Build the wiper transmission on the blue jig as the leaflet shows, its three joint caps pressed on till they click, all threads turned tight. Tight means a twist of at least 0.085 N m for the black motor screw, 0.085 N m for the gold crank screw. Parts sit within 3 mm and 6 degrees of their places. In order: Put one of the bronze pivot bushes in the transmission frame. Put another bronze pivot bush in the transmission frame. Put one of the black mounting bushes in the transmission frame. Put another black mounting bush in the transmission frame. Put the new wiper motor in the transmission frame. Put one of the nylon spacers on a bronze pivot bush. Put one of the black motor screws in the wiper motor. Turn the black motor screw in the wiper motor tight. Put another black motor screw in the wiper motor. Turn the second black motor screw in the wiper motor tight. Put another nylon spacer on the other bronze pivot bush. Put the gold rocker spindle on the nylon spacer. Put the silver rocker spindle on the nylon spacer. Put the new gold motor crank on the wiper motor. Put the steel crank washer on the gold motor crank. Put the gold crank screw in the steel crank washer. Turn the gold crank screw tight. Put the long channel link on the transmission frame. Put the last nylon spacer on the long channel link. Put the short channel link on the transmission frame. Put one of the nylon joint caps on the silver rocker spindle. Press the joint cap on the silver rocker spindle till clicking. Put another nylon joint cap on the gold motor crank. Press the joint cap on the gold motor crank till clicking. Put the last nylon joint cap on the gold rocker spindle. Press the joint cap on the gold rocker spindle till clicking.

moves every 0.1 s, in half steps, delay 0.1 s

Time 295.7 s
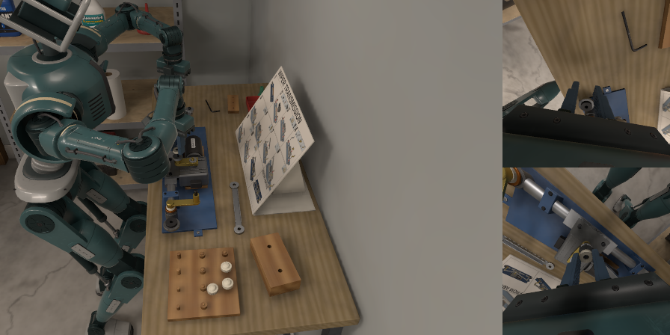C540 R452699505501600501415500553022e449645429 L439705598500600500593500463027e390657655

R499522502500500500510
R499514502
hold
hold
hold
hold
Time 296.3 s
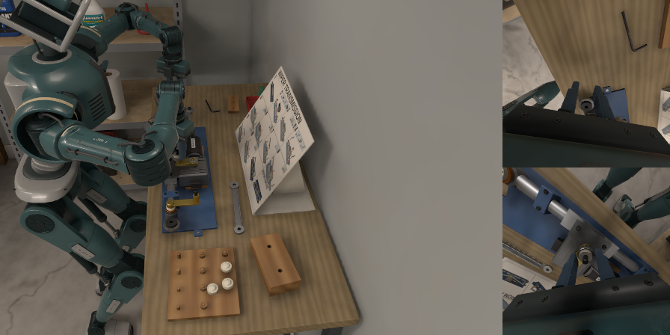C540 R452702505501600501415500553032e450647430 L439705598500600500593500463027e390657655

R503484499500502500500
R503468499500506500492
R503464499500522500500
R507468497500538500500
R516470493500552500500e492474495
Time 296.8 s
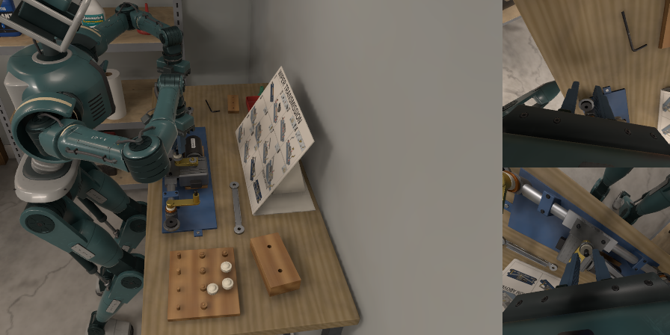C540 R453696505501600501422500562024e449645429 L439705598500600500593500463027e390657655

R525474490499562502500
R535482486499566502500
R542492481500566500500
R550502477500566500500
R552508473500568500500
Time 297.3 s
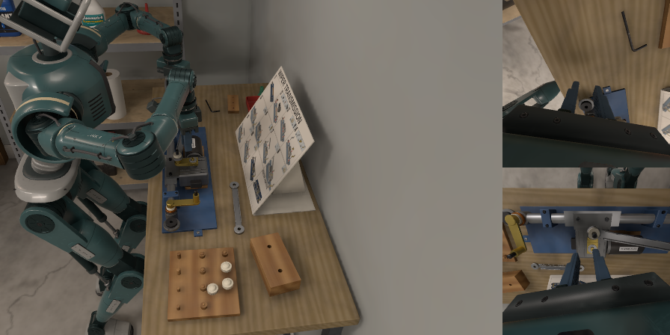C540 R462691501501600501469499595024e448641428 L439705598500600500593500463027e390657655

R555516473500568500500
R557522472498566499500e497506493
R558526470498566499500e497504493
R561528470500566500500e499508494
R560532469501566498500e501512498
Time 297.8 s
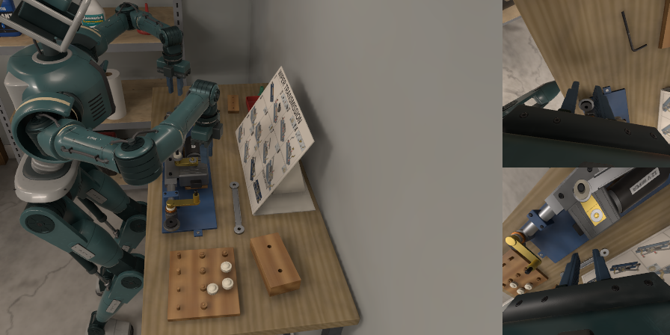C540 R477696494500600500532500595024e446643425 L439705598500600500593500463027e390657655

R557538469500568500500
R553540472500568500500
R552542473498566499500
R545548476499566497500
R539552479499566497500
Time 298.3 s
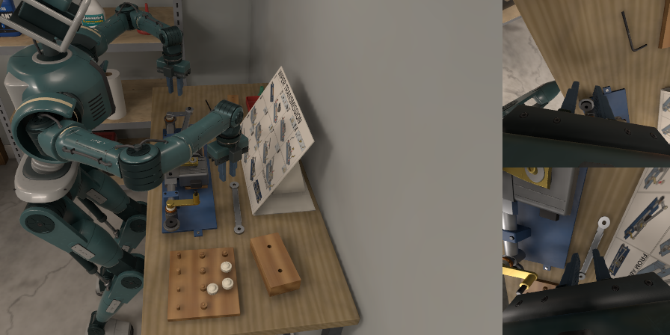C540 R492707486500600500582500557024e447647425 L439705598500600500593500463027e390657655

R528552485500562500500
R518552490500554500500
R509546496501538498500e504510505
R503534499501524498500e504506505
R500516500
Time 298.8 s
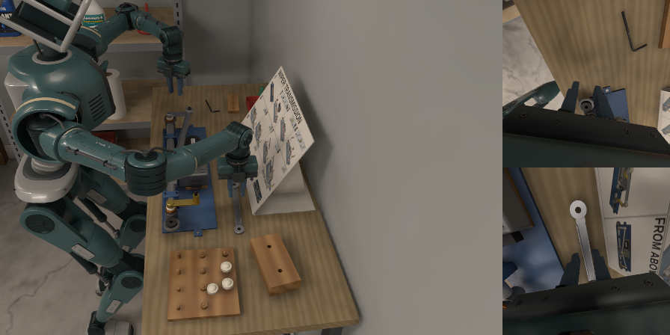C540 R498721483500600501599500512024e449652427 L439706598500600500593500463027e390657655

R500506500500502500500
hold
hold
R498514499500500500500
R498528499
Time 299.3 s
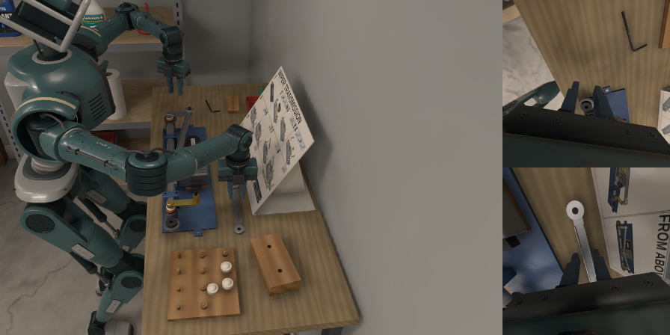C540 R498722483500600501600500510024e449653427 L439705598500600500593500463027e390657655

R498532499500502500500
R500524500
R500514500
R500504500
hold
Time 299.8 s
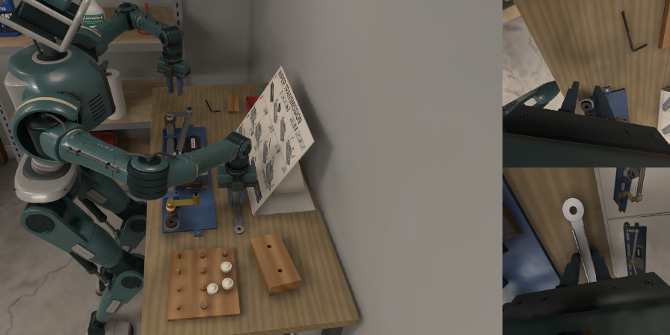C540 R498729483500600501600500509024e450656427 L439705598500600500593500463027e390657655

R500498500500500500475
hold
R500500500
hold
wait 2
R498478499500498500500
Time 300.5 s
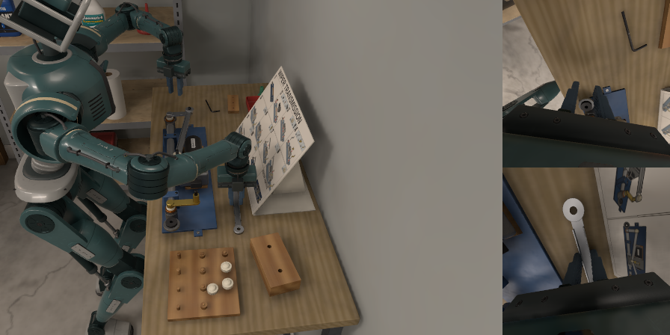C540 R498728483500600501600500509017e450656427 L439705598500600500593500463027e390657655

R496454500500494500500
R485432505500490500500
R469420509499486502500
R453414511497484501500
R441416515497484501500
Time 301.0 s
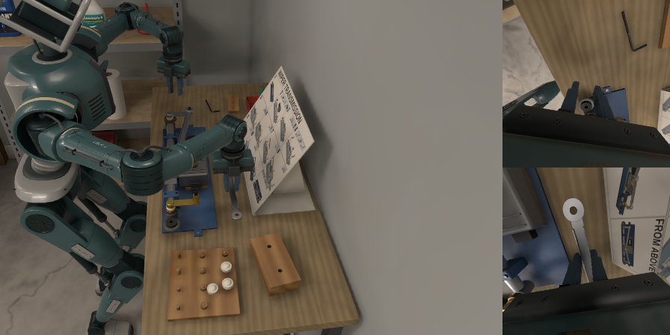C540 R493713484500600500599500517017e448650425 L439705598500600500593500463027e390657655

R431422516499482502500
R425426515499482502500e480464483
R420434511499482502500e479466485
R415444511499482502500e479470485
R419468506499486502500
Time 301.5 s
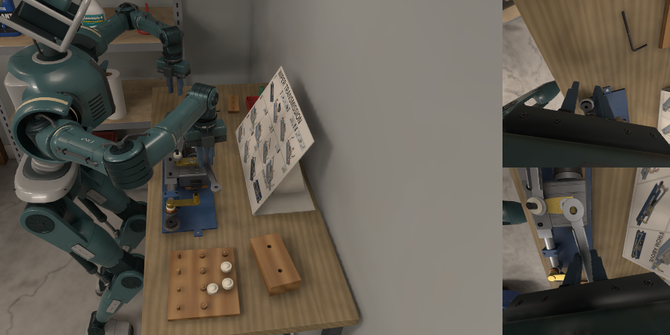C540 R473693487501600499594500534017e442641420 L439706598500600500593500463027e390657655

R431490502497490501500
R455510500
R478522501
R491518499
R498506499
